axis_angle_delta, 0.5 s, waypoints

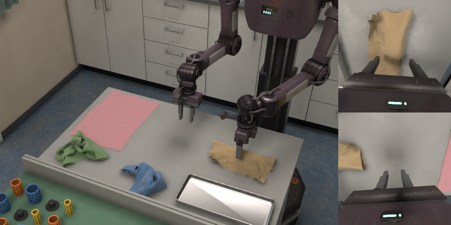R 426 -257 940, 10 0 -99, 0 -100 0, 36. L 457 -4 890, 0 0 -100, -100 0 0, 85. Base. Camera 1717 273 2069, -71 -33 -62, -42 91 -1

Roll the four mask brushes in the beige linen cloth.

left position: 0.3 0.1 -1.9
base: 0.0 0.0 0.0
